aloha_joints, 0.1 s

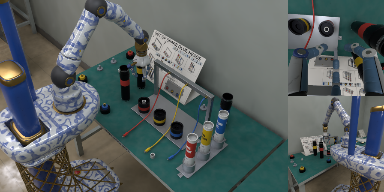R joints 1 32 -6 110 4 38 -72, 495 -40 937, 0 -1 -100, 45 90 -1, 45, tips 0 -31 146, 26 15 146, -27 16 146. Torso joints 593. Base. Camera -465 -1134 2132, 49 55 -68, 74 -67 0
[0.011, 0.557, -0.096, 1.919, 0.073, 0.670, -1.258, 0.32, 0.000, -0.031, 0.146, 0.026, 0.015, 0.146, -0.027, 0.016, 0.146, 0.593, 0.000, 0.000, 0.000]

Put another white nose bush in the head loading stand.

[-0.080, 0.506, -0.092, 1.848, 0.060, 0.798, -1.147, 0.32, 0.000, -0.030, 0.146, 0.026, 0.015, 0.146, -0.026, 0.015, 0.146, 0.593, 0.000, 0.000, 0.000]
